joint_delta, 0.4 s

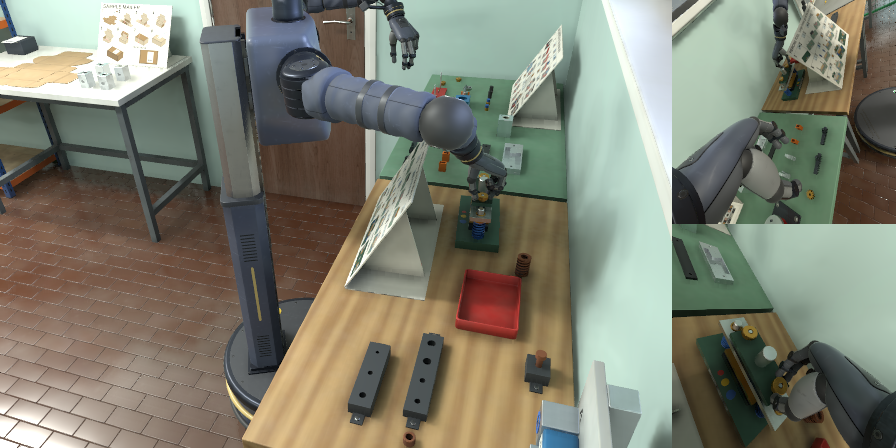R joints 95 51 -123 120 35 -53 85, 501 -189 934, 0 0 -100, 99 15 0, 23, tips 15 25 124, 24 63 126, 6 64 125, -10 40 66, -21 39 60. L joints 102 90 -98 103 123 -75 -60, 418 399 1094, 0 0 -100, -33 94 0, 57, tips 15 -11 124, 24 -82 125, 6 -83 126, -10 -40 66, -21 -40 59. Torso joints 761. Base. Camera -6 -1329 1672, 9 82 -56, 99 -13 -4

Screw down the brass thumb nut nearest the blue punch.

R468454534499505354659482t502519495i499493497m500494497r500501495l501501495 L497499497497501503496499t500500500i500500500m500500500r500500500l500500500 T502 B500500500
